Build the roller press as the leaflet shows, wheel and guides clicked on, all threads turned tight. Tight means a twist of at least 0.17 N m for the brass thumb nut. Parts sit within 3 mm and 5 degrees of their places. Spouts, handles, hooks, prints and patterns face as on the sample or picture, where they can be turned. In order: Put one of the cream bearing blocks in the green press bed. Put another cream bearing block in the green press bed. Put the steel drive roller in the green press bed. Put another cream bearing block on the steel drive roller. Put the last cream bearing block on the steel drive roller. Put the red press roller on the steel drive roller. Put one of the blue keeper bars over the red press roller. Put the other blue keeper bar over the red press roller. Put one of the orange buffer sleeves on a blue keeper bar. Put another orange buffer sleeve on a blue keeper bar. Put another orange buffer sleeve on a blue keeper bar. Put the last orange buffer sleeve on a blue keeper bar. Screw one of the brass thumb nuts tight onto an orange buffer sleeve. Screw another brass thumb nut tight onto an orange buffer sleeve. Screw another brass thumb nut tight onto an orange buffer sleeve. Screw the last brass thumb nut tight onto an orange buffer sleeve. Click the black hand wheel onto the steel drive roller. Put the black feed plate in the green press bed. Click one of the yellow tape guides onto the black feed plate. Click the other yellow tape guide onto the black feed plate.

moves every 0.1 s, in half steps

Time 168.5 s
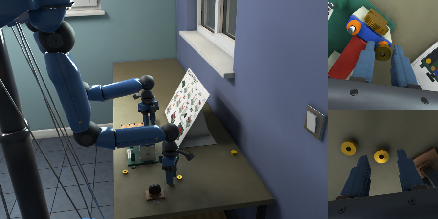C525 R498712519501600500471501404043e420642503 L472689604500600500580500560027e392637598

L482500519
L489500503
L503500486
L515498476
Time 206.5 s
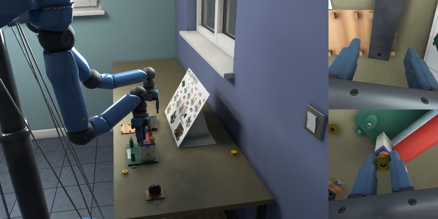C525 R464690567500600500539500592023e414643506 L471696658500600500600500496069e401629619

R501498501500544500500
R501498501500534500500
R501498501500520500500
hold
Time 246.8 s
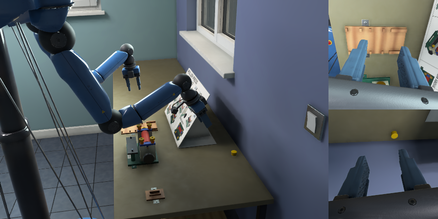C525 R538661553544588518464499593047e442636513 L448665672511599504599489502048e386636620

L485476598497504511500
L487474596496504510500
L486476593496504510500
L489488574497502509500
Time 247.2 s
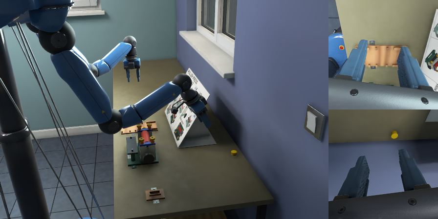C525 R538661553544588518464499593047e442636513 L445660696502600500600498499048e394626636

L493510544500500506500
L496516518500500503500
L499508504
hold
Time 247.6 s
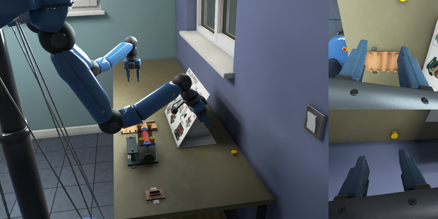C525 R538661553544588518464499593047e442636513 L445662700500600499600500499048e396622640

hold
hold
R499502501 L500502500
R500510500e500510500 L500510500e499512499
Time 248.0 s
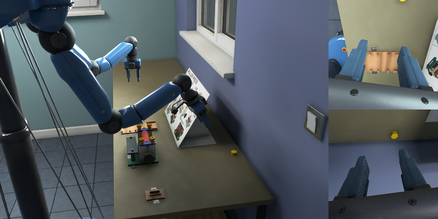C525 R538662553544588518464499593047e442636513 L445662700500600499600500499048e396623640

R499520499e500522500 L499520499e499524499
R499530499e500534500 L499530499e500534500
R500538500e500540500 L500540500e500540500
R500548500e499542499 L500548500e499544499
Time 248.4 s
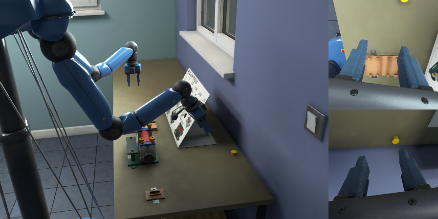C525 R538670552544588518464499593047e441643513 L445671700500600499600500499048e395630640

R500550500e497542500 L500550500e499542499
R500546500e497540500 L500546500e499542499
R500542500e500540500 L500542500e499540499
R499538499e500540500 L500536500e500540500
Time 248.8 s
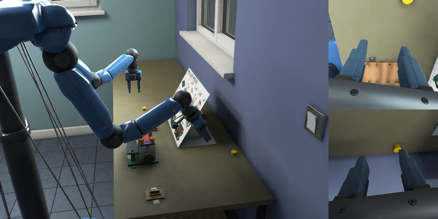C525 R538680553544588518464499593047e441652513 L445681700500600499600500499048e395639640

R499538499e500540500 L500536500e500540500
R500540500e500540500 L500540500e500540500
R500538500e500540500 L500538500e500540500
R500538500e500540500 L500538500e500540500
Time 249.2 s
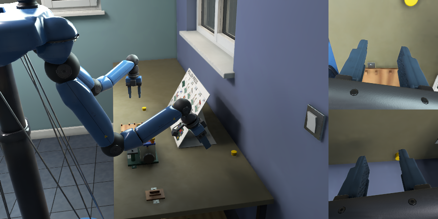C525 R538689552544588518464499593047e441661513 L445690700500600499600500499048e395648640

R500538500e500540500 L500538500e499540499
R500540500e500540500 L499540499e499542499
R500538500e500540500 L500540500e500542500
R500540500e500542500 L500540500e500542500
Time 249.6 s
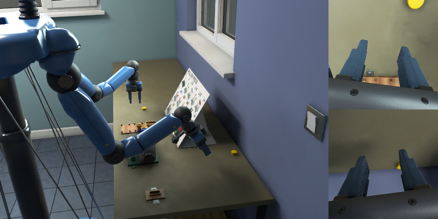C525 R538698553544588518464499593047e441670513 L445699700500600499600500499048e395657640

R500540500e500542500 L500540500e500542500
R499540499e500542500 L500540500e500542500
R499540499e500542500 L500540500e500542500
R500538500e500542500 L499536499e500542500
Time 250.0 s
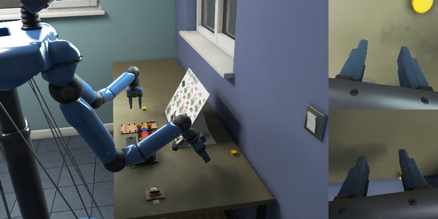C525 R538706552544588518464499593047e441680513 L445707700500600499600500499048e395666640

R500530500e501540501 L499530499e500540500
R500520500e501530501 L500520500e501530501
L500510500
hold
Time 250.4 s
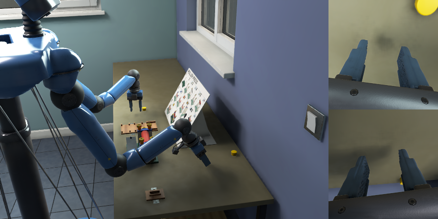C525 R538711553544588518464499593047e442686513 L445712700500600499600500499048e396673640

hold
hold
hold
R518498513501500499500
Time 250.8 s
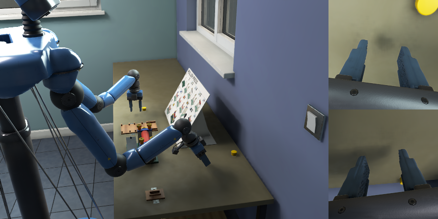C525 R538711553545588518464499593047e442686513 L445712700500600499600500499048e395672640

R540496528500498497500
R560492539501498496500
R574488548503498494500
R578486552501498493500
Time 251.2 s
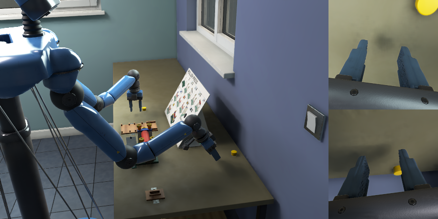C525 R552709562547586520463499593047e452680519 L445712700500600499600500499048e395673640

R578488552501496493500
R578488552501496493500
R578486552501498493500
R577488550503498494500
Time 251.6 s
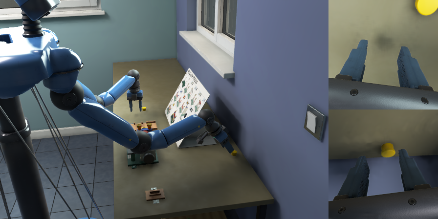C525 R568707572550584522461500592047e466668527 L445712700500600499600500499048e395673640

R568492545503498494500
R545506528501498496500
R520518511
R506514503
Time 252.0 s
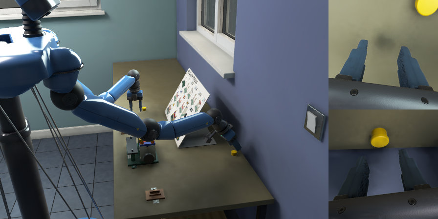C525 R578708579552582523459500591047e476656531 L445712700500600499600500499048e395673640

hold
hold
hold
R501518499
R500534497
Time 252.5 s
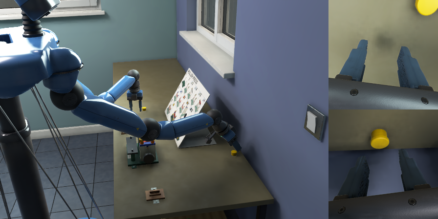C525 R579710579552582523459500591047e476655532 L445712700500600499600500499048e395672640

R499536499 L500498500
R499530499
R500518500
hold
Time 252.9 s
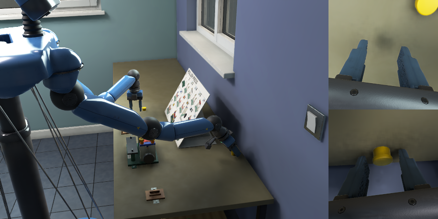C525 R579717579552582523459500591047e477654532 L445712700500600499600500499048e396672640

hold
R499498499500500500472
hold
hold
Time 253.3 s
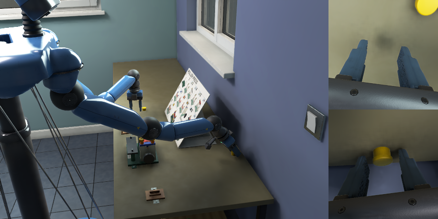C525 R579717579552582523459500591047e477654532 L445712700500600499600500499048e396672640

hold
hold
hold
R500496500
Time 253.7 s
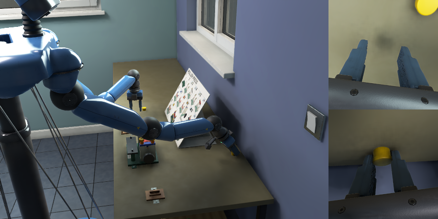C525 R579717579552582523459500591027e477654532 L445712700500600499600500499048e396672640

R497476500
R490458496
R462470482500500500490
R438492469
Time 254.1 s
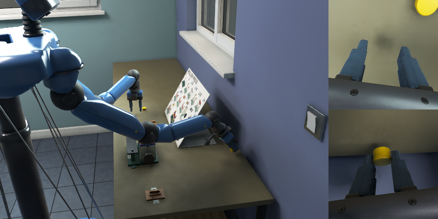C525 R575711577552582523459500591027e472661530 L445712700500600499600500499048e396672640

R439504471
R457506480
R479506490
hold
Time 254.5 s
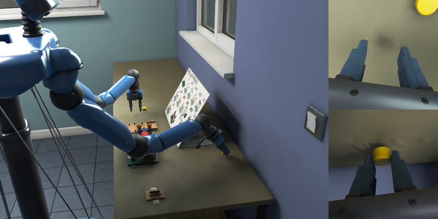C525 R565711573552582523459500591027e462671525 L445712700500600499600500499048e396672640

R499502499
R499500499
hold
hold
hold
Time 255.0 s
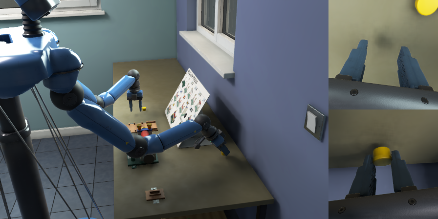C525 R565712572552582523459500591027e462672525 L445712700500600499600500499048e396672640

R500496500 L500498500
R500486500e500488500 L500486500e500488500
R500470500e499472499 L500470500e500470500
R500456500e500460500 L500456500e500460500
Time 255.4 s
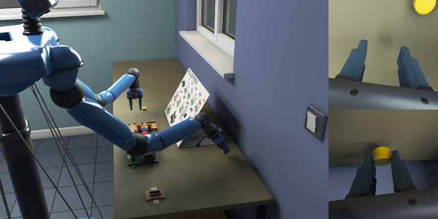C525 R565708573552582523459500591027e462669525 L445708700500600499600500499048e396669640

R499448499e500460500 L499448499e501458501
R499454499e500462500 L499452499e500460500
R500462500e499462499 L499462501e500462500
R500462500e500462500 L500464500e500462500
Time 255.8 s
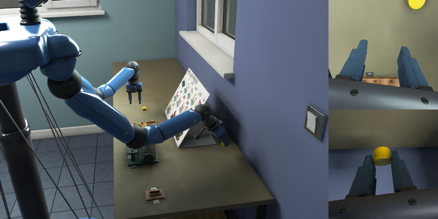C525 R565699572552582523459500591027e462660525 L445699700500600499600500499048e396660641

R500462500e497462500 L500462500e500462500
R500462500e497462500 L500460500e500462500
R500462500e497462500 L499462499e499462499
R500466500e497462500 L499468499e499462499
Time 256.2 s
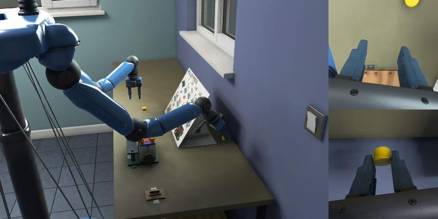C525 R565689573552582523459500591027e462651525 L445690700500600499600500499048e396652641

R500478500e497468500 L500480500e497468497
hold
hold
hold
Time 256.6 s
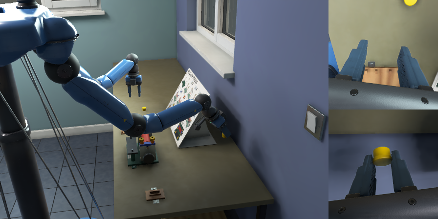C525 R565687573552582523459500591027e462647525 L445687700500600499600500499048e395648640

R500498500
hold
R496490499 L503504506503502500500
R487468499 L510520518510504499500
